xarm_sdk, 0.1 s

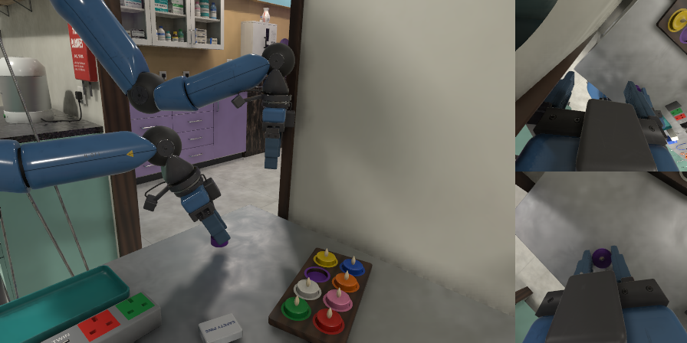R 507 52 843, 47 18 -87, 36 -93 0, 36. L 600 206 972, 0 0 -100, 0 -100 0, 94. Camera 651 -564 1197, -11 94 -32, 99 12 4
right.set_servo_cartesian([506.5, 51.9, 842.6, -180.0, -30.0, 21.1])
right.set_gripper_position(330)
left.set_servo_cartesian([600.5, 205.6, 971.9, 180.0, 0.0, 0.0])
left.set_gripper_position(850)

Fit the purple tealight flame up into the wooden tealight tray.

right.set_servo_cartesian([521.0, 47.0, 871.9, -180.0, -30.0, 21.0])
right.set_gripper_position(241)
left.set_servo_cartesian([600.4, 205.6, 971.9, 180.0, 0.0, 0.0])
